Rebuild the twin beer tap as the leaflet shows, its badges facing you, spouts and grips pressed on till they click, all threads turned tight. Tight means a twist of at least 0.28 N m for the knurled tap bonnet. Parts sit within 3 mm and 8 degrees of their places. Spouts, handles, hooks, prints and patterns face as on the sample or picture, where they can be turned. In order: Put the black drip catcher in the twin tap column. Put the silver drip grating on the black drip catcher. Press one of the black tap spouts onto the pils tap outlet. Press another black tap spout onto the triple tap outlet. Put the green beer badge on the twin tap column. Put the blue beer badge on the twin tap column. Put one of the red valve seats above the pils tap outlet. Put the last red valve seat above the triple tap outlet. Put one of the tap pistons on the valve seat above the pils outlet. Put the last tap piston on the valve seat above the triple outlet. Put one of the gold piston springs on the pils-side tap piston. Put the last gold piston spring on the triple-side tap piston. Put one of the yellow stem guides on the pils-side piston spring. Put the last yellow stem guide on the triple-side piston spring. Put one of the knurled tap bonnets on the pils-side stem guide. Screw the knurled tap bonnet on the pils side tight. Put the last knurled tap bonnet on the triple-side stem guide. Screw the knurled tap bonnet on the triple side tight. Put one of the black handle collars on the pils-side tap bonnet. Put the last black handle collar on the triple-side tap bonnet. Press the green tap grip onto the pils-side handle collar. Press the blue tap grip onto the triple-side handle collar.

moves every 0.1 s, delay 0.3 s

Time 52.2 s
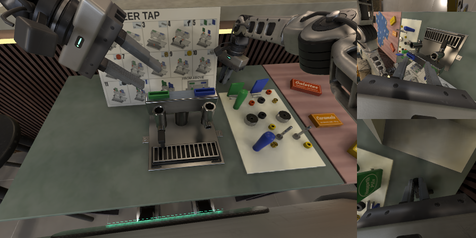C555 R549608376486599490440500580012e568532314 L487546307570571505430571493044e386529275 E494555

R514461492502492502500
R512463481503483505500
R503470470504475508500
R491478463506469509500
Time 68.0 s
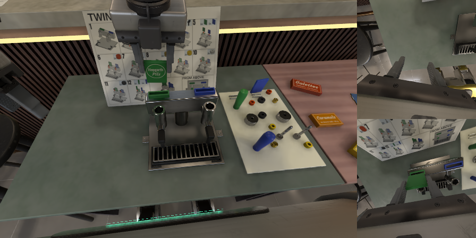C555 R487553320494599515599505510049e562498309 L425557295500600500597500475060e373524250 E494555

hold
hold
hold
hold
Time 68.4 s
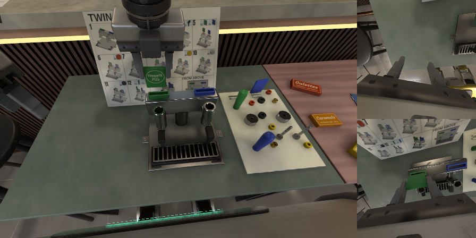C555 R487555321494599516599505510049e562497309 L425558295500600500597500475060e373524250 E494555

R501504500499500500492
R501508499
R501511499
R500511499499500500500
R500508500
R500505500
R501503499
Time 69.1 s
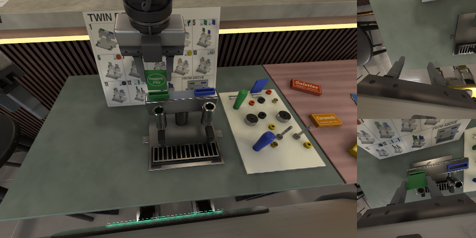C555 R487559320494599515599505510049e563500309 L425558295500600500597500475060e373524250 E494555

R502502498
R503501498
R503501498
R502502498498500499500
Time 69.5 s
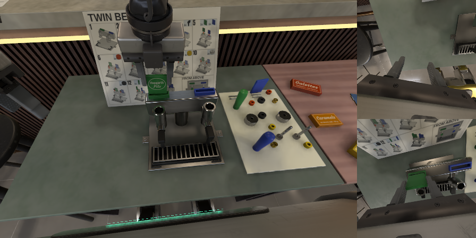C555 R487561320494599514599505510049e563500310 L425558295500600500597500475060e373524250 E494555

R501503499495500498500
R501504500493500497500
R500504500492501496500
R500504501492500496500
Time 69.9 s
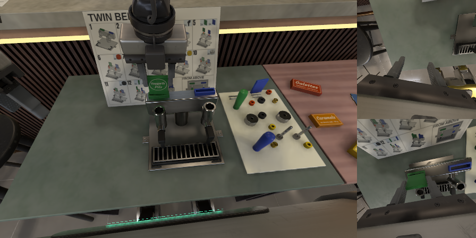C555 R488561320493599514599505511049e563501310 L425558295500600500597500475060e373524250 E494555

R499505501492500496500
R499505501493500497500
R499505500496500498500
hold
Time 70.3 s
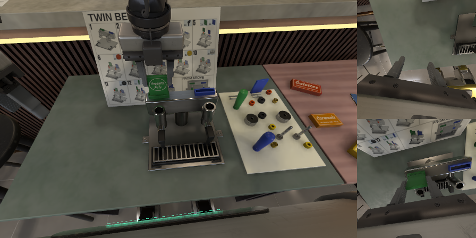C555 R487562321497600504599502510049e560503311 L425558295500600500597500475060e373524250 E494555

hold
hold
R500500499499500500515
hold
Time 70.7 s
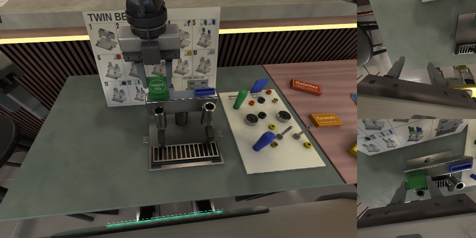C555 R487564322500600500600500510049e558504311 L425558295500600500597500475060e373524250 E494555

hold
R500500501
R500497501
R500490500
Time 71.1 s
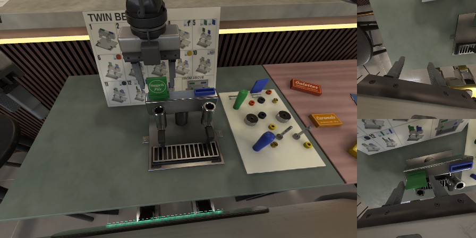C555 R487564321500600499599500510064e558504311 L425558296500600500597500475060e373524250 E494555

R501478500500501500500
R501465501
R510466505500510500500
R526480511500524499500e522486492
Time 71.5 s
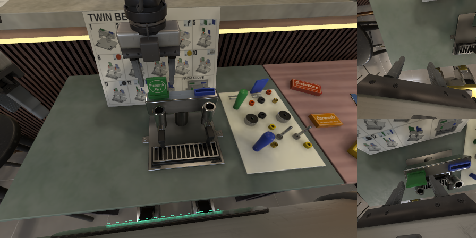C555 R487559321500600499600500509064e559503311 L425558295500600500597500475060e373524250 E494555

R540497516500536499500e534492492
R544509517500540500500e538499493
R545516518500541500500e538504493
R545519519500542499500e535506492
